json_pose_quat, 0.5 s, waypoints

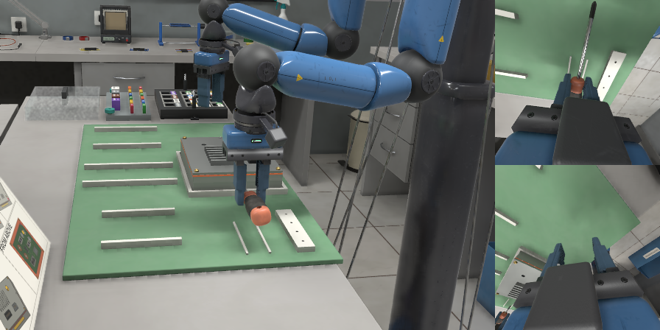R 402 -269 967, 0 0 -100, -64 -77 0, 56. L 417 288 936, -1 0 -100, -100 -1 1, 26. Base. Camera 641 1238 1342, -21 -92 -34, -98 21 5
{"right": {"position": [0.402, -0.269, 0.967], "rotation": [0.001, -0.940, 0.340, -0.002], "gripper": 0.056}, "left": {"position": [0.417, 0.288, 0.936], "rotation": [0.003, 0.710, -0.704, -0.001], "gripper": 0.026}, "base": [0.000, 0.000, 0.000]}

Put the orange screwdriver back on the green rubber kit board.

{"right": {"position": [0.403, -0.269, 0.968], "rotation": [0.004, -0.940, 0.341, -0.002]}, "left": {"position": [0.417, 0.288, 0.918], "rotation": [0.002, 0.710, -0.704, -0.001], "gripper": 0.000}}
